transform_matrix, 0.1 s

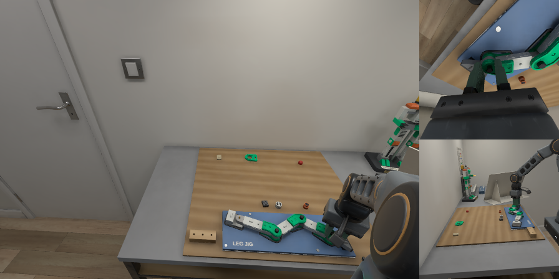R 364 -184 67, 0 0 -100, 48 88 0, 23. Base. Camera 28 173 622, 82 6 -57, 7 -100 0
matrix: -0.875 0.483 0.001 0.364 0.483 0.875 -0.003 -0.184 -0.002 -0.002 -1.000 0.067; gripper: 0.023
base: 0.000 0.000 0.000

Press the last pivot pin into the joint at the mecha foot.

matrix: -0.875 0.484 0.002 0.364 0.484 0.875 -0.002 -0.183 -0.003 -0.001 -1.000 0.076
